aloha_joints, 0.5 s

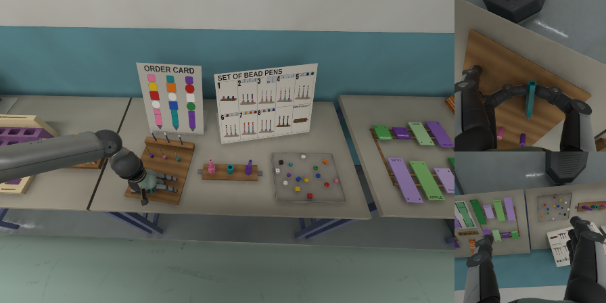R joints 2 141 -2 102 -77 50 16, 392 -501 536, 0 0 -100, 0 100 0, 126, tips 0 -75 145, 23 74 147, 0 74 147, -23 74 147. L joints 55 60 -92 108 -61 -25 58, 385 303 16, 1 -2 -100, -30 95 -2, 10, tips 0 16 129, 23 -84 142, 0 -12 130, -23 -91 139. Torso joints 852. Base. Head 2 59. Camera 122 2 763, 52 2 -85, 4 -100 0
[0.956, 1.048, -1.604, 1.879, -1.067, -0.439, 1.017, 0.08, 0.000, 0.016, 0.129, 0.023, -0.084, 0.142, 0.000, -0.012, 0.130, -0.023, -0.091, 0.139, 0.039, 2.463, -0.032, 1.784, -1.342, 0.871, 0.287, 1.00, 0.000, -0.075, 0.145, 0.023, 0.074, 0.147, 0.000, 0.074, 0.147, -0.023, 0.074, 0.147, 0.852, 0.000, 0.000, 0.000, 0.035, 1.023]

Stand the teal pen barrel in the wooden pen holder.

[0.957, 1.043, -1.605, 1.877, -1.072, -0.445, 1.023, 0.13, 0.000, 0.020, 0.129, 0.023, -0.084, 0.143, 0.000, -0.015, 0.131, -0.023, -0.093, 0.138, 0.039, 2.463, -0.032, 1.784, -1.342, 0.871, 0.287, 1.00, 0.000, -0.075, 0.145, 0.023, 0.074, 0.147, 0.000, 0.074, 0.147, -0.023, 0.074, 0.147, 0.851, 0.000, 0.000, 0.000, 0.034, 1.023]
